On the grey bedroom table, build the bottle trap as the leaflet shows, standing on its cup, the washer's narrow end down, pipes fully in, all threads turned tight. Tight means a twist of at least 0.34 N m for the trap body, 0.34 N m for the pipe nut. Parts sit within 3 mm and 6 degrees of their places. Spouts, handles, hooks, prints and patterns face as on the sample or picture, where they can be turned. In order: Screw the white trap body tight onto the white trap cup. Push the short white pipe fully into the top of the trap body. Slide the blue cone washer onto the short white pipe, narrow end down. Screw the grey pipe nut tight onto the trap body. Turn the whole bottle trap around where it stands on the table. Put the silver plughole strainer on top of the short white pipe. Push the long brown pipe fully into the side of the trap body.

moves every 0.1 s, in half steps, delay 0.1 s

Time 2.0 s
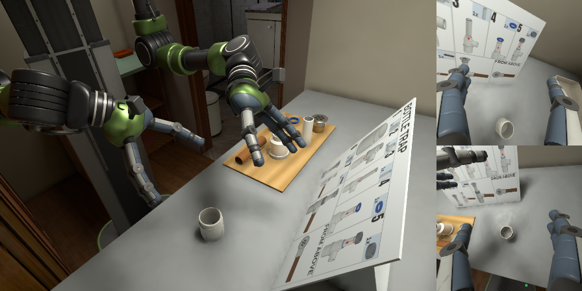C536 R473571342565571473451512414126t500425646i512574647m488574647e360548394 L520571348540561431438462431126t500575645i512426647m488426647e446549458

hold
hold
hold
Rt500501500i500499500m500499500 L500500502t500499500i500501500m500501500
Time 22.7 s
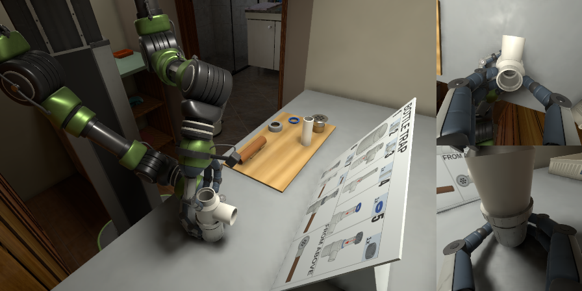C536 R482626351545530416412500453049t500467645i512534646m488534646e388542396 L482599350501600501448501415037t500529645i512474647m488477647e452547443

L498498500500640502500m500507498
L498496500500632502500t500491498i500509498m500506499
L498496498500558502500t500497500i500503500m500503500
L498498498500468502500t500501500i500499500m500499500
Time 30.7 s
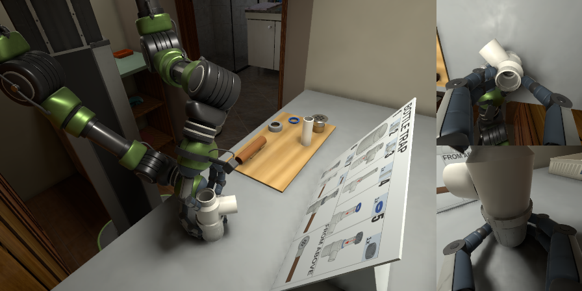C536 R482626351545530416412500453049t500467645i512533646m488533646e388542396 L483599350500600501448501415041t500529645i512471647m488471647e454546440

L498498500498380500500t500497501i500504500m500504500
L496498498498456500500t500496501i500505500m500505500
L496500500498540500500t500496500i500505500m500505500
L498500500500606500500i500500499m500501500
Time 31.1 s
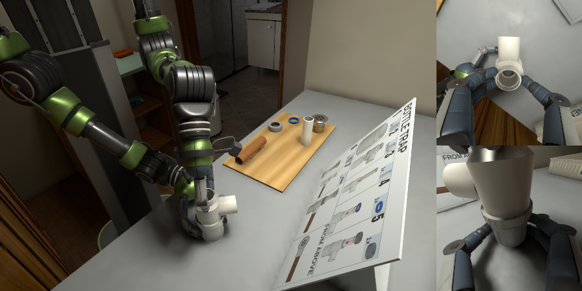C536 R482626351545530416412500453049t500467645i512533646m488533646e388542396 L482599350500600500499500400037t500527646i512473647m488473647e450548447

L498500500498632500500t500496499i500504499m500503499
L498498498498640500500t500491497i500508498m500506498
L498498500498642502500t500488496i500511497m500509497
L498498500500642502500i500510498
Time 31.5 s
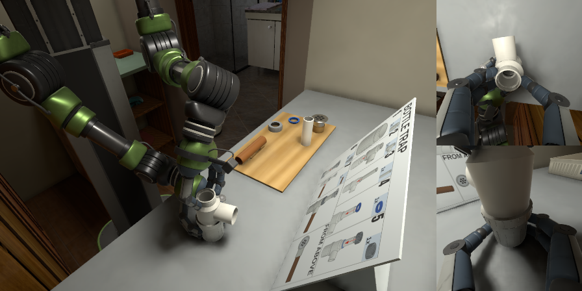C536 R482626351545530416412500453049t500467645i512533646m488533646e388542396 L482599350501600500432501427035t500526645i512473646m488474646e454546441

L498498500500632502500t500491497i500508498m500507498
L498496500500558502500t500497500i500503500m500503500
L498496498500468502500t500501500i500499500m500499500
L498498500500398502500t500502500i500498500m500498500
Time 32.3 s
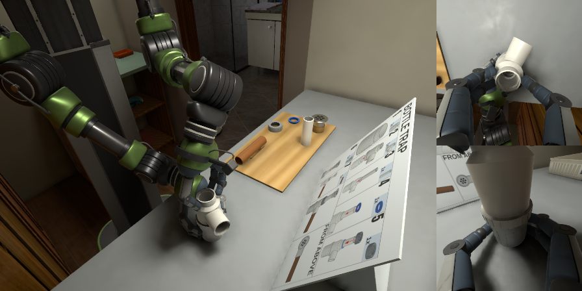C536 R482626351545530416412500453049t500467645i512533646m488533646e388542396 L483599350500600501444501417041t500529645i512471647m488471647e455546440

L496498500498372500500t500498500i500502500m500503500
L498498500496438500500t500496500i500505500m500505500
L498498500498524500500m500505500
L498500500500596500500t500496500i500499500m500501500
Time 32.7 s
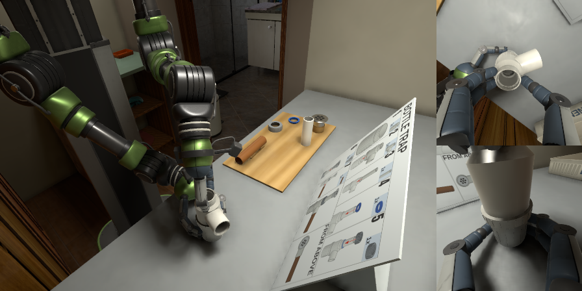C536 R482626351545530416412500453049t500467645i512533646m488533646e388542396 L482599350500600500501500400037t500527645i512472647m488473647e450548447

L498500500500628500500t500497499i500502499m500502499
L498500500498638500500t500493498i500506498m500505498
L498498500498642500500t500489497i500511498m500509498
L498498500498642502500i500510498m500509498
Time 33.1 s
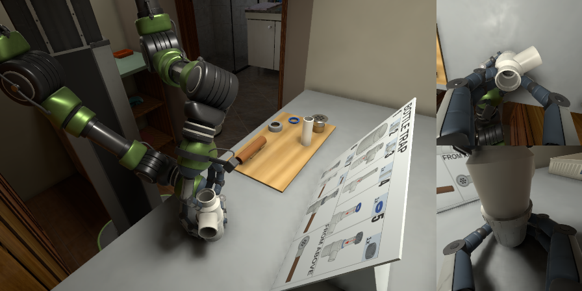C536 R482626351545530416412500453049t500467645i512533646m488533646e388542396 L482599350501600500435501424035t500526645i512473646m488474646e454547441

L498498500500640502500t500490497i500508498
L498498500500576502500t500496499i500503499m500504499
L498498498502486502500t500501500i500499500m500499500
L498498500502408502500t500502500i500498500m500498500
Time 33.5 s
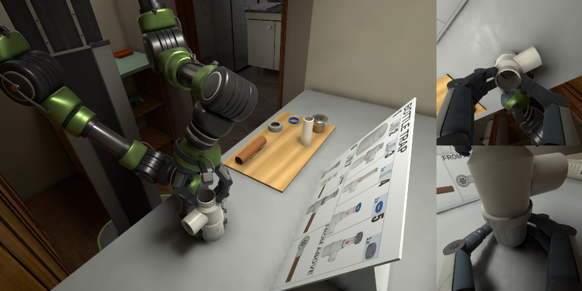C536 R482626351545530416412501453049t500467645i512533646m488533646e388542396 L482599350500600499402500479035t500526645i512473646m488474646e460543431

L498498500500372500500t500503500i500497500m500498500
L498498502498362500500m500499500
L496498502498360500500t500501500i500499500
L496498502498362500500
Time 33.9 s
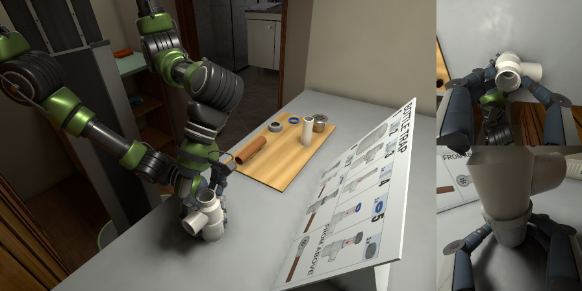C536 R482626351545530416412500453049t500467645i512533646m488533646e388542396 L483599350500600501441501419041t500529645i512471646m488471646e455546439

L498498500498366500500m500501500
L498498498498422500500t500496500i500504500m500505500
L498498498498508500500
L496500500500584500500i500504500m500505500
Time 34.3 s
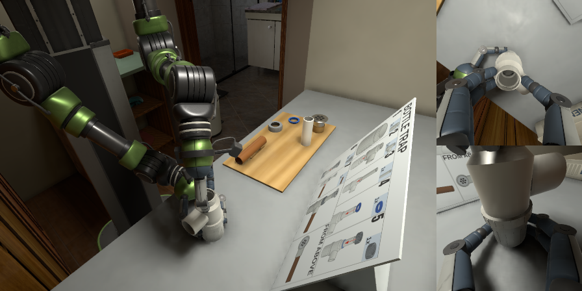C536 R482626351545530416412500453049t500467645i512533646m488533646e388542396 L482599350500600500502500400038t500527645i512472646m488473647e450548447

L498500500500624500500t500499500i500501500m500501500
L498500500498638500500t500495499i500505499m500504499
L498498500498642500500t500490497i500508498m500507498
L498498500498642502500t500489497i500509498m500509498
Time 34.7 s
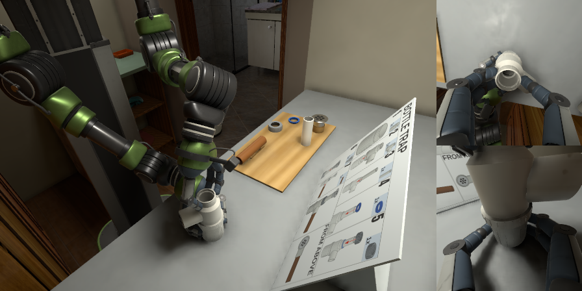C536 R482626351545530416412500453049t500466645i512533646m488533646e388542396 L482599350501600500438501421036t500526645i512473647m488474647e453547442

L498498500500642502500t500488497i500509498m500509498
Lt500495499i500505499m500505499
L498498498500504502500t500501500i500499500m500499500
L498498500500422502500t500502500i500498500m500498500
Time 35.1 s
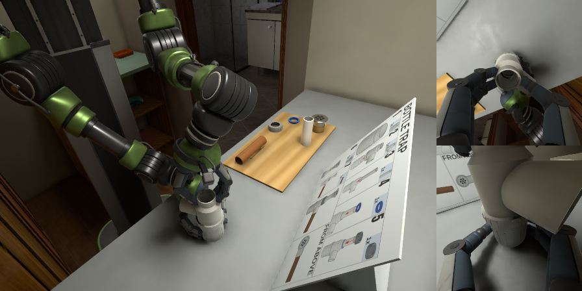C536 R482626351545530416412501453049t500467645i512533646m488533646e388542396 L483599350501600500403500477035t500526645i512473646m488474646e459543431

L496498502500376502500t500503500i500497500m500497500
L498498502500364500500
L498498500500362500500i500499500
L498498500498362500500t500496500i500505500m500505500
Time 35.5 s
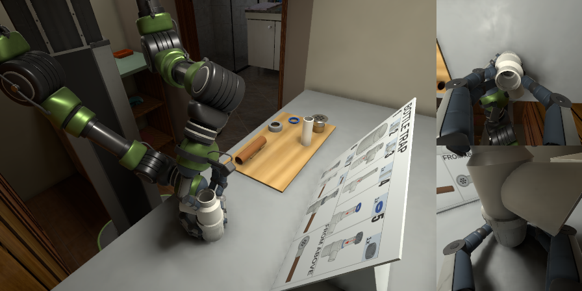C536 R482626351545530416412500453049t500467645i512533646m488533646e388542396 L483599350500600501438501422041t500529645i512471646m488471647e455546439

L496498500498364500500i500505500
L496498500496386500500m500505500
L496498498496428500500t500499500i500501500m500501500
Lt500495499i500504499m500504499
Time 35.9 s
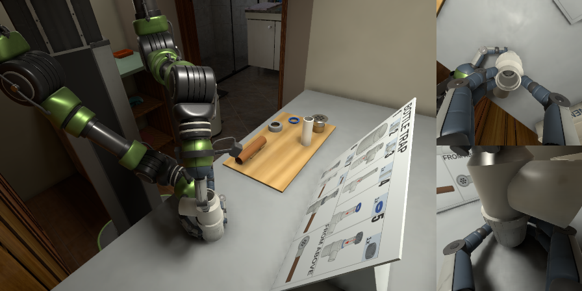C536 R482626351545530416412500453049t500467645i512533646m488533646e388542396 L483599350500600500508500400036t500527645i512473647m488473647e450548447

Lt500490497i500508498m500508498
L498500500t500489496i500509497m500510497
Lt500489496i500511497m500511497
L498500502502520500500t500485495i500514496m500514496
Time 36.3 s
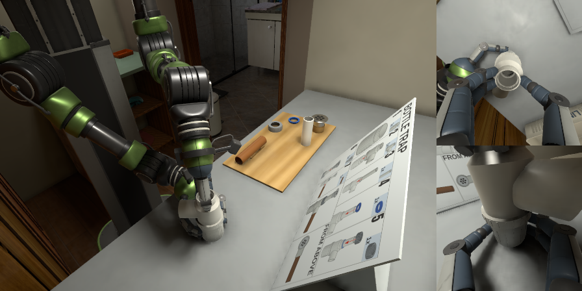C536 R482626351545530416412501453049t500467645i512533646m488533646e388542396 L483599349500600499515499401034t500525645i512473646m488474647e449548448

L498500502502562500500m500515496
L498500502502602500500t500484495i500515496
L498498500500628500500m500514496
L498498500498636500500
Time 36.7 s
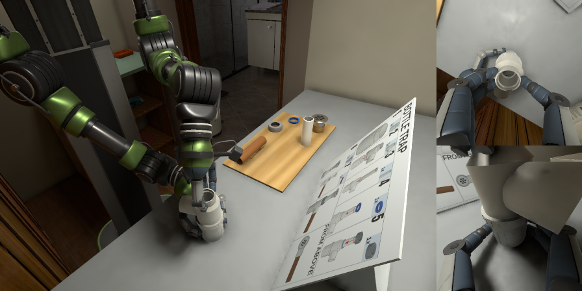C536 R482626351545530416412500453049t500466645i512533646m488533646e388542396 L482600350500600501477501403033t500525644i512474646m488475646e450548446

L498498500498640500500
L498498500498640502500
L498498498500640502500
L498498498500606502500t500490497i500509498m500508498
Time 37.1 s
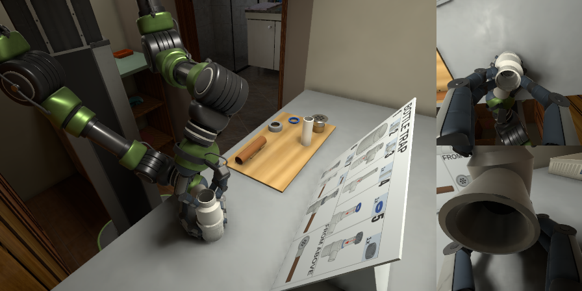C536 R482626351545530416412500453049t500467645i512533646m488533646e388542396 L482600350500600500413500450033t500525644i512474646m488475646e456545437

L498498498500520500500t500498500i500502500m500502500
L498498500500436500500t500501500i500499500m500499500
L500498502500380500500t500503500i500498500m500498500
L500500502500364500500i500498500
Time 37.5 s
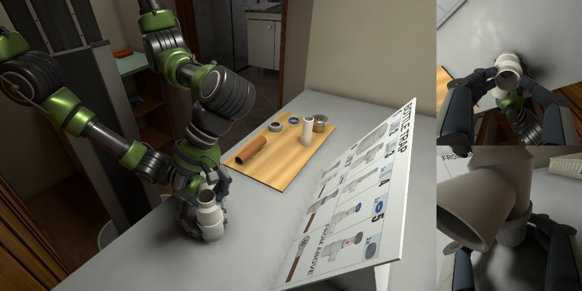C536 R482626351545530416412501453049t500467645i512533646m488533646e388542396 L482599350500600500409500458037t500526645i512473647m488472647e459544432

L500500500500360500500
L498500500500360500500i500499500
L498498500498362498500
L498498498498392498500t500497501i500505500m500505500
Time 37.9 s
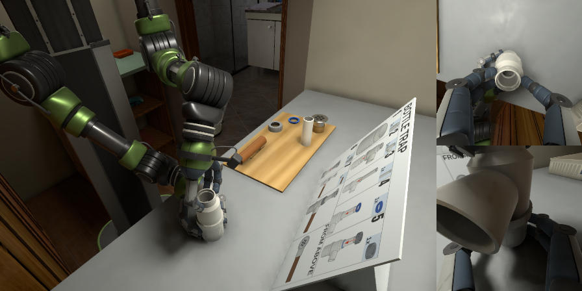C536 R482626351545530416412500453049t500467645i512533646m488533646e388542396 L482600350499600501470501405040t500528645i512471647m488471647e452547443

L498498498498472498500
L498498500498556500500t500497501i500505500m500505500
L498500500500612500500t500498499i500503499m500503499
L498500500498634500500t500491497i500508498m500507498
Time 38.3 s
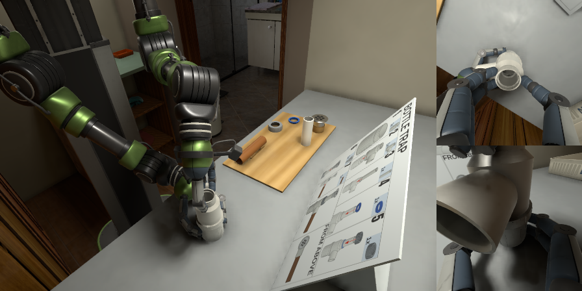C536 R482626351545530416412500453049t500466645i512533646m488533646e388542396 L482599350500600501481501402036t500527646i512473647m488474647e450548446

L498500498498640500500t500484494i500513496m500511496
L498498500498642502500t500483494i500514496m500513496
L498498500500642502500i500514496m500513496
L498496500500622502500t500489497i500510498m500509498
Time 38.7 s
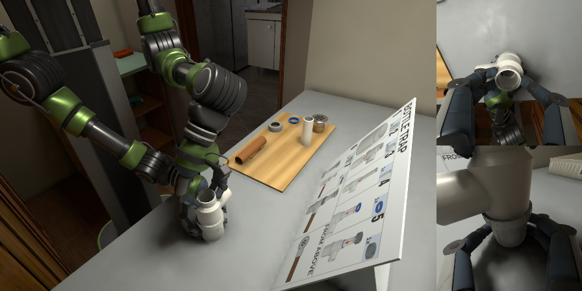C536 R482626351545530416412500453049t500466645i512533646m488533646e388542396 L482600350501600500416501446034t500525644i512474646m488475646e456545437

L498496498500542502500t500497499i500503499m500503499
L498498498500452502500t500501500i500499500m500499500
L498498500500388502500t500502500i500498500m500498500
L498498502500366500500t500503500i500497500m500498500
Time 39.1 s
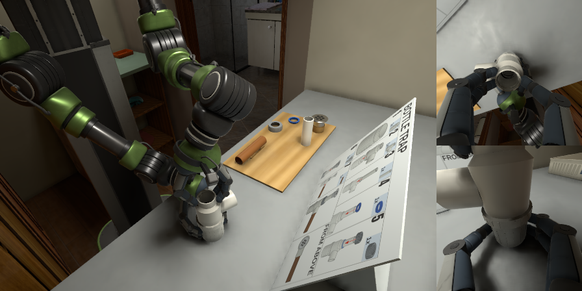C536 R482626351545530416412501453049t500467645i512533646m488533646e388542396 L482600349500600500408501460037t500526645i512473647m488473646e459543432

L498498502500362500500t500502500
L498498502500362500500
L496498500498364500500
L498498498496380498500t500498501i500504500m500504500
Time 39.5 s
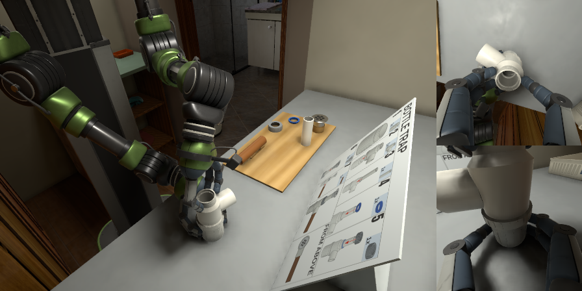C536 R482626351545530416412500453049t500466645i512533646m488533646e388542396 L483600350500600501466501406041t500529645i512470647m488471646e453547443

L496498498496454498500t500497501i500505500m500505500
L496500500498540500500t500497501
L498500502500606500500t500496500i500499500m500499500
L498500500500632500500t500495499i500505499m500503499
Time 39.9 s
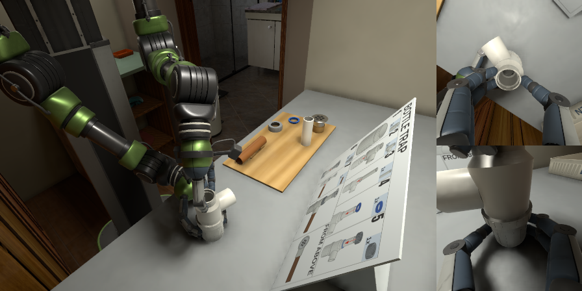C536 R482626351545530416412500453049t500466645i512533646m488533646e388542396 L482600350500600500485500401037t500527646i512472647m488474647e450548447

L498500500500640500500t500488496i500510497m500508498
L498498500500642502500t500483494i500516496m500514496
L498498500500642502500i500515496
L498496500500632504500t500487496i500512497m500512497
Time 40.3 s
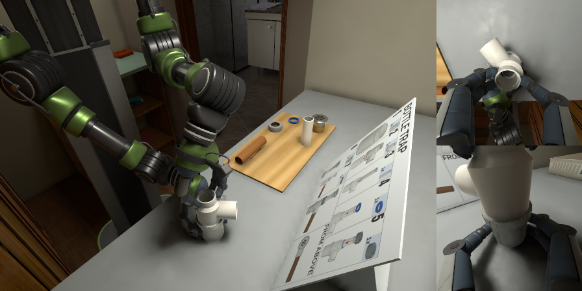C536 R482626351545530416412500453049t500466645i512533646m488533646e388542396 L482600350501600500418501443034t500525645i512473646m488474646e456546438

L498496500500558502500t500495499i500504499m500504499
L498498500500470502500t500501500i500499500m500499500
L498498500500398502500t500502500i500497500m500497500
L498498500500368502500t500503500i500496500m500497500
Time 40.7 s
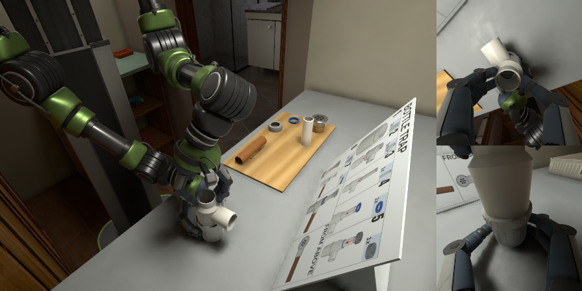C536 R482626351545530416412501453049t500466645i512533646m488533646e388542396 L482600350501600500407501464037t500526645i512473646m488473646e459543432

L498498500500362500500i500497500
L498498502500362500500i500499500
L496498500498364500500t500502500i500501500
L496498500498370500500t500498500i500502500m500502500
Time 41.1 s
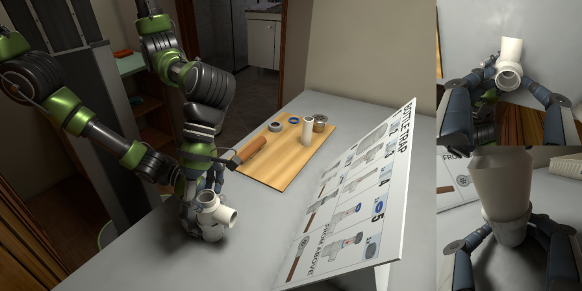C536 R482626351545530416412500453049t500466645i512533646m488533646e388542396 L483600350500600501462501407041t500529645i512470647m488470646e453547442

L496498500498438500500t500496500i500505500m500505500
L498500500498524498500i500505500
L498500500498596498500t500496500i500501500m500505500
L498500500498628500500t500499500i500501500m500501500
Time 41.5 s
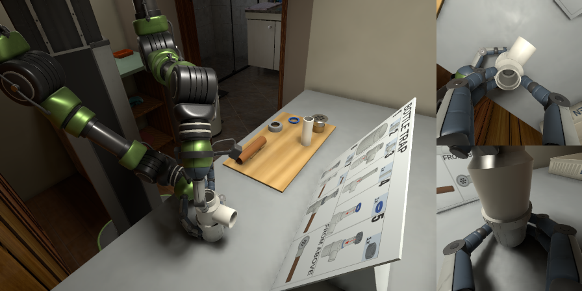C536 R482626351545530416412500453049t500466645i512533646m488533646e388542396 L482600350500600501480501402037t500527645i512472647m488474647e451548445

L498500500500638502500t500492498i500506499m500505499
L498498500500642502500t500486495i500512497m500510497
L498498498500642502500t500483494i500515496m500513496
L498498500500640502500t500485495i500512497m500511497
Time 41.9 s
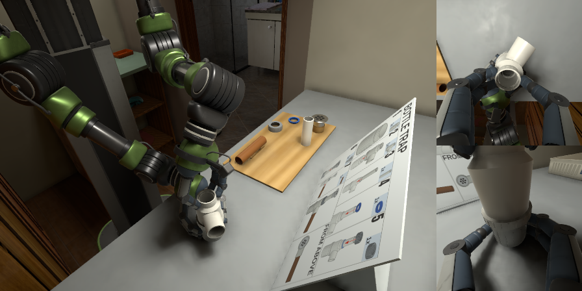C536 R482626351545530416412500453049t500466645i512533646m488533646e389542396 L482600350501600500421501439034t500525645i512473647m488474646e455546439

L498498500500576502500t500494499i500505499m500505499
L498498500500486502500t500501500i500499500m500499500
L498498500500408502500t500503500i500498500m500498500
L498498500500372502500t500504500i500496500m500497500
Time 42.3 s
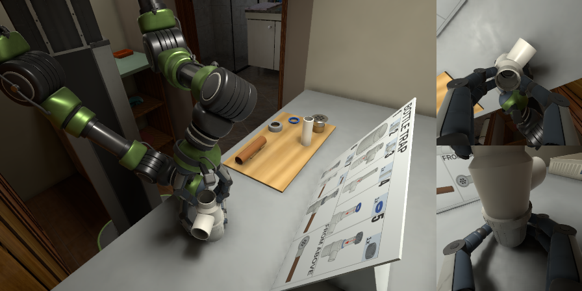C536 R482626351545530416412501453049t500466645i512533646m488533646e388542396 L482600350501600500405501467036t500526645i512472647m488473646e459543431

L498498500500362500500
L498498502500360500500i500499500
L496498502498362500500
L496498500498366498500
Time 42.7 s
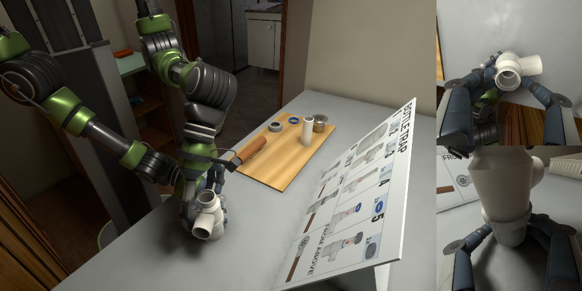C536 R482626351545530416412500453049t500466645i512533646m488533646e388542396 L483600350500600501459501409042t500529645i512470647m488471646e453547442

L496498500496422498500t500496501i500505500m500505500
L498498498498508500500
L498500500500584500500t500496500i500505500
L498500500500624500500t500499500i500501500m500499500
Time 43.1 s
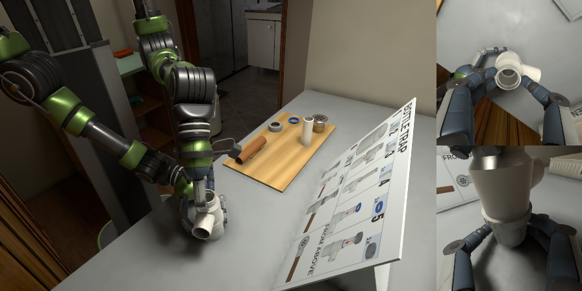C536 R482626351545530416412500453049t500466645i512533646m488533646e388542396 L482600350500600500491500400037t500527646i512472647m488474646e450548447

L498500500498638500500t500493498i500506499m500504499
L498498500498642502500t500487496i500510497m500509498
L498498500500642502500t500482494i500515496m500514497
L498498500500642502500
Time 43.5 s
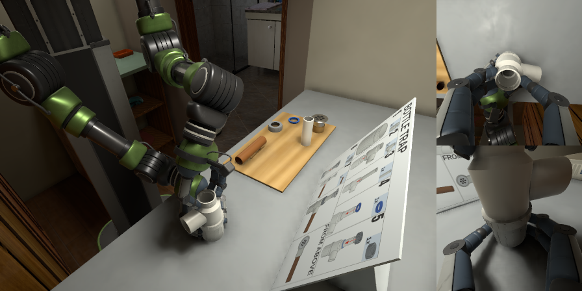C536 R482626351545530416412500453049t500466645i512533646m488533646e389542396 L482600350501600500423501436035t500525645i512473647m488474646e455546439

L498498498500592502500t500492498i500507499m500506499
L498498498500504502500t500501500i500499500m500499500
L498498500500422502500t500502500i500498500m500498500
L498498502500376502500t500503500i500497500m500497500
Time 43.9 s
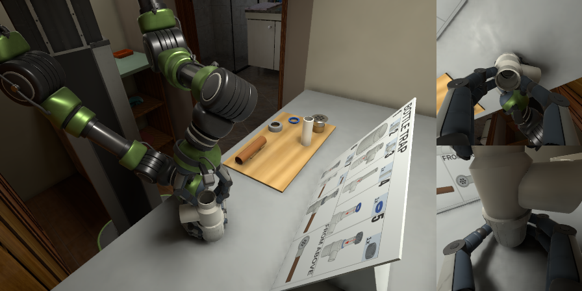C536 R482626351545530416412501453049t500466645i512533646m488533646e388542396 L482600349501600500404501470036t500526645i512473647m488473647e459543431

L498498502500364502500t500503500i500497500m500498500
L498498502500360500500t500502500
L496500500500362500500t500496500i500505500m500505500
L496498500498364498500i500505500
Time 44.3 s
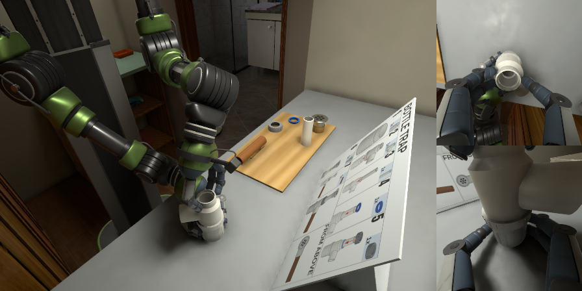C536 R482626351545530416412500453049t500466645i512533646m488533646e388542396 L483600350500600501455501411042t500529645i512470647m488471647e454547441

L496498498496386498500i500505500
L498498498496428498500t500499500i500501500m500501500
Lt500494498i500505498m500505498
Lt500488496i500510497m500511497
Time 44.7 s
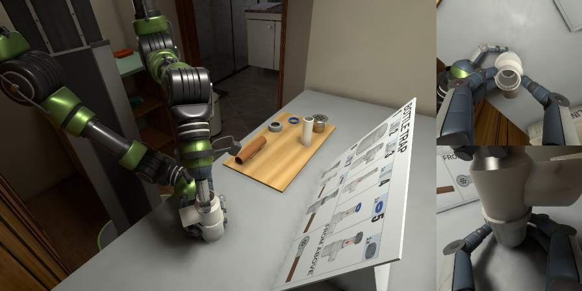C536 R482626351545530416412501453049t500466645i512533646m488533646e388542396 L483600349500600500514500401037t500526646i512473647m488473647e449548448

Lt500483494i500515496m500515496
hold
L498498502500520500500
L496498502500562500500
L496498502500602500500
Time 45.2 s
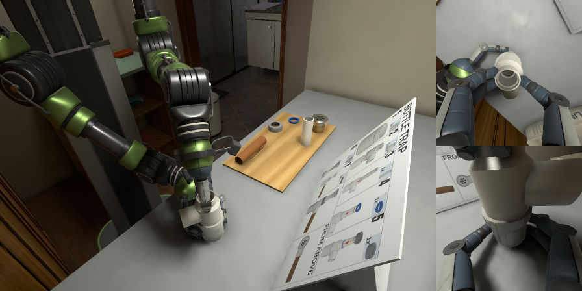C536 R482626351545530416412501453049t500466645i512533646m488533646e388542396 L483600349500600500513500401034t500525644i512474646m488474646e449548448

L498498500500628500500
L498498500500636502500
L498498500500640502500
L498498500500640502500
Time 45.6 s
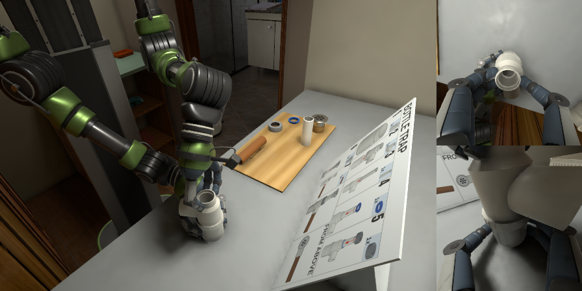C536 R482626351545530416412500453049t500466645i512533646m488533646e388542396 L482600350501600501449501414033t500525644i512474647m488474646e453547442

L498498500500640500500
L500498500500606502500t500491498i500509498m500508498
L500498500500520502500t500498500i500502500m500502500
L500498500500436500500t500501500i500499500m500499500
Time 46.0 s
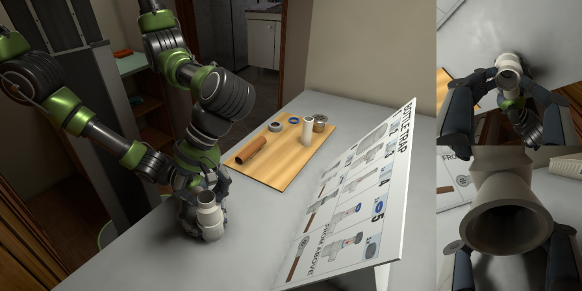C536 R482626351545530416411501453049t500466645i512533646m488533646e388542396 L482600350500600500403500476034t500525645i512474647m488474646e459543431

L498498500500380498500t500502500i500497500m500497500
L498498500500376500500t500502500
L498498500498400500500
L500500500498428500500
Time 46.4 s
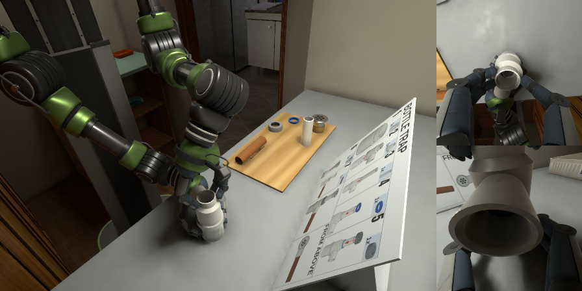C536 R482626351545530416412501453049t500466645i512533646m488533646e388542396 L482600350500600501426500433039t500527645i512471647m488471647e456546438

L498500500498446500500
L498500500500452500500
L498498500500454500500
L500500502500444498500
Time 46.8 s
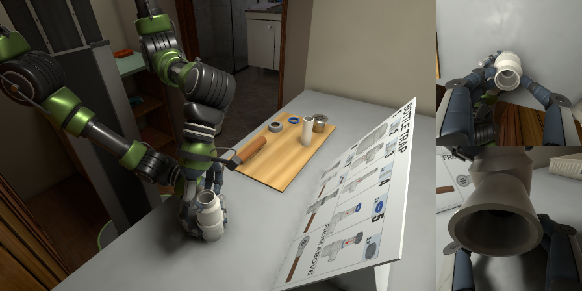C536 R482626351545530416412500453049t500466645i512533646m488533646e388542396 L482600349499600500457500410040t500528645i512470647m488471647e453547443

L500500502500418498500
L498500502500416498500t500496501i500505500m500505500
L498498500500478500500
L498498500500556500500t500499500i500505500m500505500
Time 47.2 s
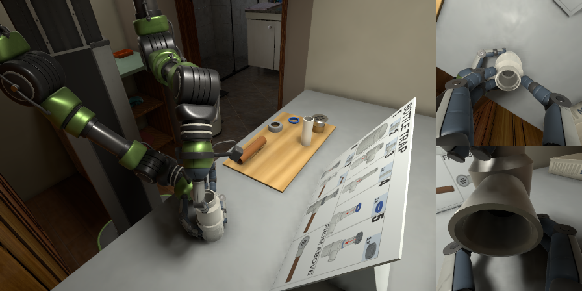C536 R482626351545530416412500453049t500466645i512533646m488533646e388542396 L483600350500600500497500400039t500527645i512471647m488471647e450548447

L498500500500614500500t500498499i500502499m500501499
L498500500498634500500t500491497i500506498m500505498
L498498500498640502500t500484495i500511497m500509497
L498498500498640502500t500481494i500514496m500512497
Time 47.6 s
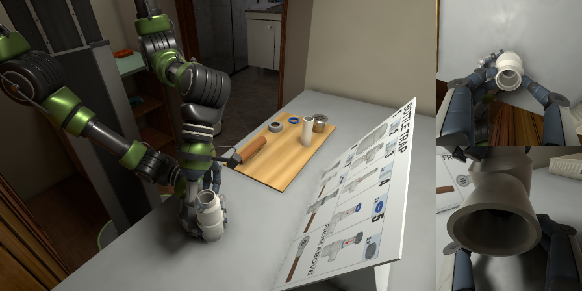C536 R482626351545530416412500453049t500466645i512533646m488533646e388542396 L482600350501600501445501417035t500526645i512473647m488474646e454546440

L498496500500642502500t500483494m500512497
R498498500500500500500 L498498500500476500500
Ri500475493m500475493 L498498500i500515496m500512497
Li500516496
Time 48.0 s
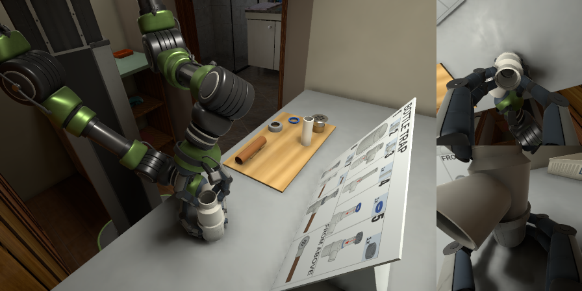C536 R482626351544530415411501454049t500465645i512532645m488532645e389541396 L483600350501600500408501460033t500524645i512472647m488476646e458544433

hold
Ri500473492m500473492
R498500500 L498498500500500500500t500480493i500517495m500517495
L498498500500508500500t500471487i500524492m500524492
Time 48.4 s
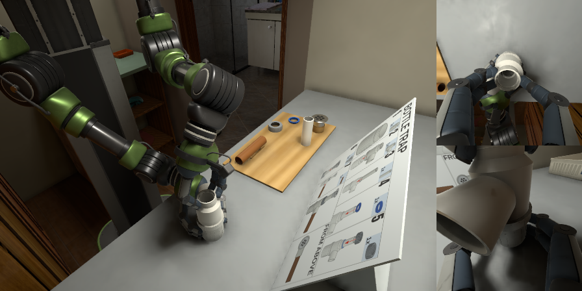C536 R482626351545530416412500453049t500467645i512533646m488533646e388542396 L482601350501600500428501430033t500524645i512474646m488474646e455546439

L498498502500520500500t500470486i500525491m500525491
L498498502500534500500i500526491m500526491
L500498502500544500500
L500498502500552500500
